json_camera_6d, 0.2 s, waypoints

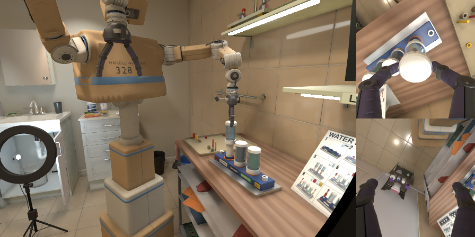R -191 -155 644, 2 98 22, 70 -17 69, 126, tips 0 -74 146, 0 74 147. L 271 22 983, 2 98 22, 18 -22 96, 48, tips 0 32 145, 0 -32 146. Base. Camera 1286, -2 -98 -22
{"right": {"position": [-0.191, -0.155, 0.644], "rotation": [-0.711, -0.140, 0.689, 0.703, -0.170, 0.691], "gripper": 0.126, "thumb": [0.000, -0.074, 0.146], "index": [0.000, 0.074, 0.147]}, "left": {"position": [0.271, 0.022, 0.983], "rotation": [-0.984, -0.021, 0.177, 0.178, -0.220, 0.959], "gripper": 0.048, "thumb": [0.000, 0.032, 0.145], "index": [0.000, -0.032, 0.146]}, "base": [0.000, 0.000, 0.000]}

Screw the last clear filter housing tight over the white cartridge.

{"right": {"position": [-0.192, -0.155, 0.644], "rotation": [-0.711, -0.140, 0.689, 0.703, -0.170, 0.691], "gripper": 0.126, "thumb": [0.000, -0.074, 0.146], "index": [0.000, 0.074, 0.147]}, "left": {"position": [0.271, 0.039, 0.987], "rotation": [-0.984, -0.021, 0.178, 0.178, -0.219, 0.959], "gripper": 0.033, "thumb": [0.000, -0.001, 0.133], "index": [0.000, 0.014, 0.124]}, "base": [0.000, 0.000, 0.000]}
